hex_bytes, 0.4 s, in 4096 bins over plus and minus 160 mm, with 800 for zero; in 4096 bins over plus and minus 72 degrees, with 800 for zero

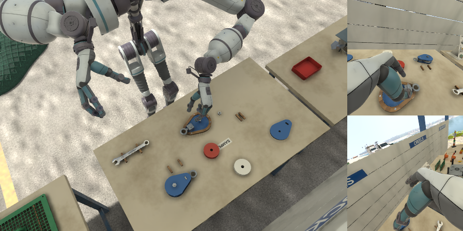R -259 664 458, 67 64 -38, -50 1 -87, 119, tips 21 -14 152, 30 130 154, 6 130 155. L 4 1114 632, -53 78 -34, -55 -1 84, 27, tips 22 -25 153, 22 -91 155, 9 -55 92. Base. Camera 1227, -8 87 49, 100 9 0

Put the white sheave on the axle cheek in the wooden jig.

7EC80E86989A8848E6000800800800800800800800800800800800800800800800C42800800800800800800800800800800800800
